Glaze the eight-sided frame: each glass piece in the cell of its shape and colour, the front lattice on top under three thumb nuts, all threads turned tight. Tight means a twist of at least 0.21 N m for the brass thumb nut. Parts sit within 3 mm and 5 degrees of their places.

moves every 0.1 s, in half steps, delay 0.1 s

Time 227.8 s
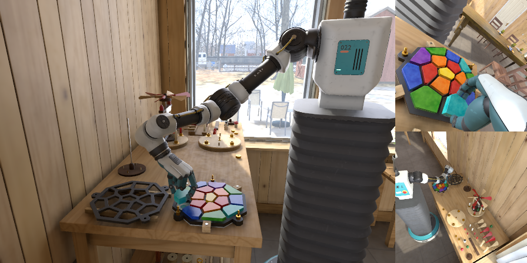C516 R486606432500600500594500467040t515518625i523573625m506573625r490543556l478542551e526540480

hold
hold
hold
hold
hold
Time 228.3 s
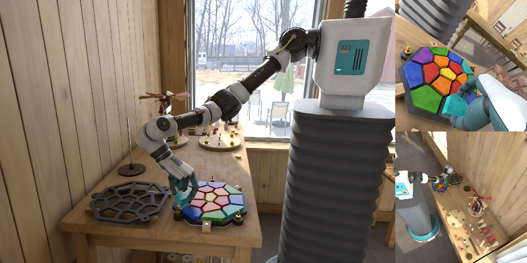C516 R487606431500600500596500471040t515518625i523573625m506573625r490543556l478542551e526541478

R503496503
hold
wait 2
R503504503502498502500
R503514503501498504500
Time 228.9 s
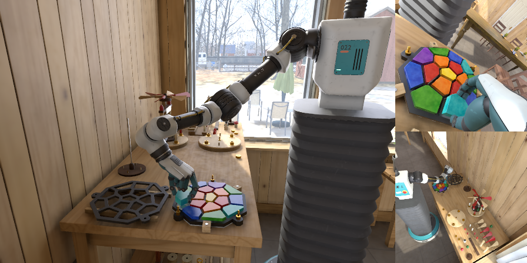C516 R487606432500600500596500471040t515518625i523573625m506573625r490543556l478542551e526541478

R504516501499498504500
R504510501
R504504501
R504502501
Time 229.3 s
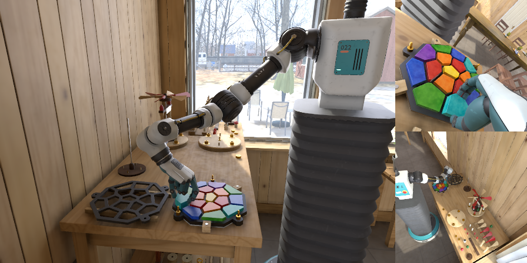C516 R487610432498600500596502472040t515518625i523573625m506573625r490543556l478542551e527541477

R504500501
hold
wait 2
Rt501508499i500496500m500496499
Rt501500500i500499500m500499500
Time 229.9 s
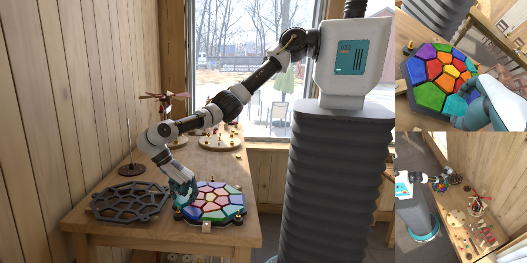C516 R487611432498600500596502472040t515518625i523573625m506573625r490543556l478542551e527542476

Rt500498500i500502500m500502500
R504492501t499496500i500504500m500504500
R504484501t499494500i500508500m500509500r500499502l500499501
R504474501500500498500t500495500i500506500m500507500r501496504l501497503
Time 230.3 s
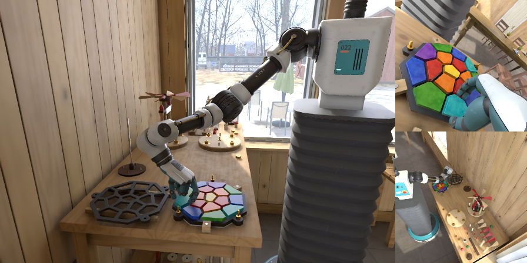C516 R487610432498600500596502472044t515516625i523575625m506575626r490543556l478542551e527542477

R502464502t500498500r500499505l500499504
R502460502500500498500r500499503l501499503
R503468503500500498500r500501505l501500506
hold
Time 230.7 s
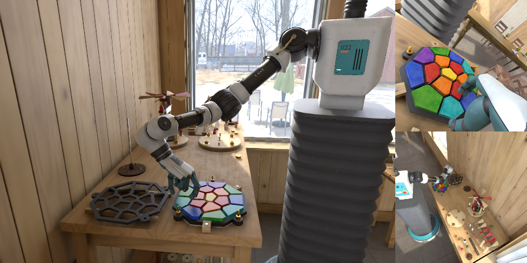C516 R487605432499600500596501472055t515512625i523581625m506582626r490541560l478540554e526541479

hold
Rr500500502
hold
Rr500499501 B503501500
Rr500499501 B511503500
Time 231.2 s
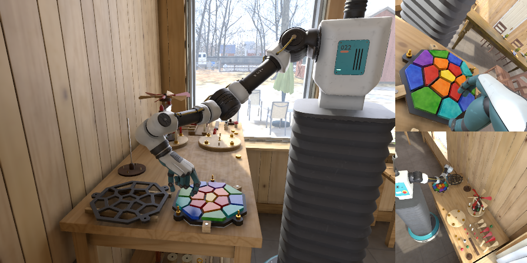C516 R487604432500600500596500472055t515512625i523581625m506582626r490541565l479539559e526540480

B522506501
R502498492 B532509501
B539511501
B541512501
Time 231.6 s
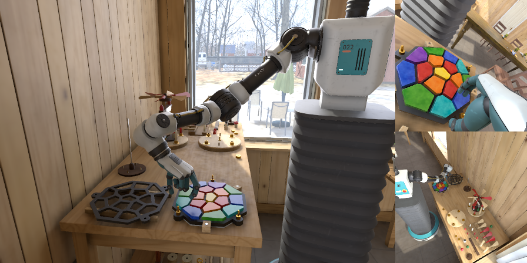C516 R486603422500600500596500472055t515512625i523581625m506582626r490540566l479539559e524540466

B537511501
B529508501
B517505500
hold
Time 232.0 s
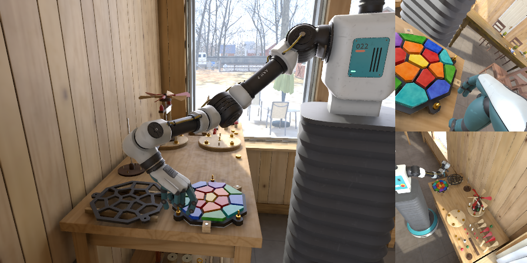C516 R484604406500600501596500472055t515512625i523581625m506582626r490540566l479539559e523540455

hold
hold
hold
hold
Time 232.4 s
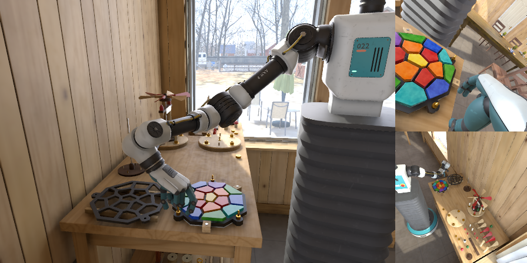C516 R484603407500600500596500472055t515512625i523581625m506582626r490540566l479539559e523540454

hold
hold
hold
hold
